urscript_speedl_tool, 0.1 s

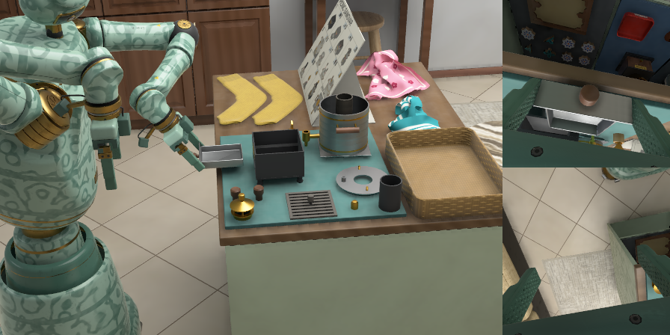R -308 738 1267, 0 100 0, -8 0 100, 110. L -181 971 1713, 57 82 5, -6 -1 100, 100. Base. Camera 1024, -2 51 86, 100 4 0

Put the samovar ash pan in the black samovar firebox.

speedl(in_tool([0.000, 0.000, 0.000, 0.00, 0.00, 0.00]), a=5) # right
rq_move(0) # right
speedl(in_tool([-0.025, -0.147, 0.006, 0.00, 0.00, 0.00]), a=5) # left
rq_move(48) # left
set_base([0.000, 0.000, 0.00])
